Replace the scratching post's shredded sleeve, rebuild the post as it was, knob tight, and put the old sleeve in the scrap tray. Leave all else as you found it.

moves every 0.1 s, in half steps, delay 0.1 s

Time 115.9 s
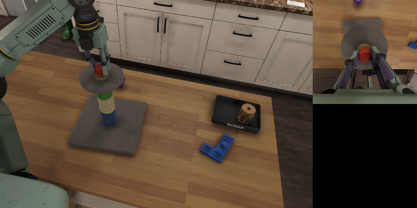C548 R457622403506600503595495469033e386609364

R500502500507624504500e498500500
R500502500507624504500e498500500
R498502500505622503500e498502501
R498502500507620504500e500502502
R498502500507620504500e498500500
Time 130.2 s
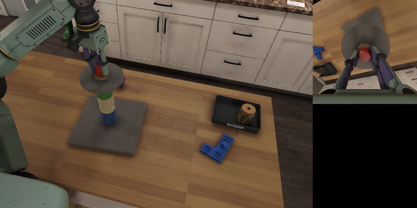C548 R457623403506600502417504555033e386609364

R500500500502526500500
hold
hold
R500500500498452500509
R500500500494402499500e497484485
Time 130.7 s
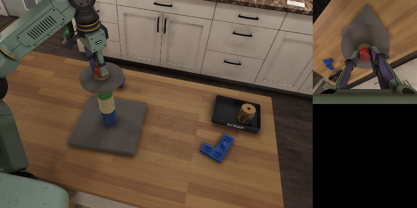C548 R457623403505600502436502577033e386609365

R500500500494380499500e499492494
R500500500495378497500e500500500
R500500500495378497500e500500500
R500500500493378496500e500500500
R500500500493376496500e502500500
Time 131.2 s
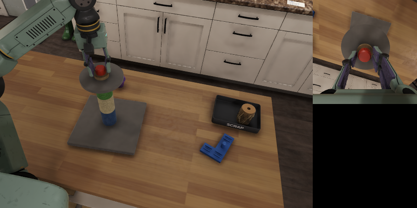C548 R457623403505600503402505480042e386607363

R500500502495376497500e502500500
R500500502494378499500e502500500
R500500500493378496500e500500502
R500500500493378496500e500500502
R500500500494378499500e500500500
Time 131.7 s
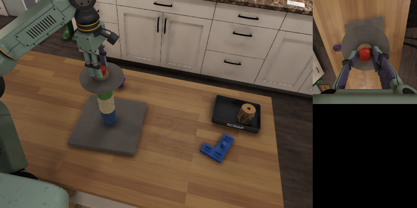C548 R457623403505600502476503403042e386607363

R500500500494378499500e500500500
R500500500495376497500e498502500
R498500500495376497500e498502500
R500500500495376497500e500500500
R500500500493376496500e500500500
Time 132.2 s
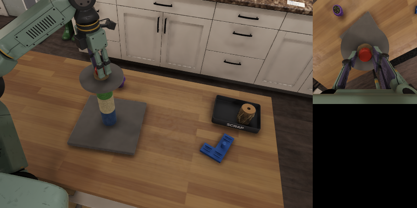C548 R457623403505600502577498437042e386607363

R500500500493380496500e500500500
R500500500492380498500e500500500
R500500498494378499500e500500500
R500500498494376499500e500500500
R500500500495378497500e500502500
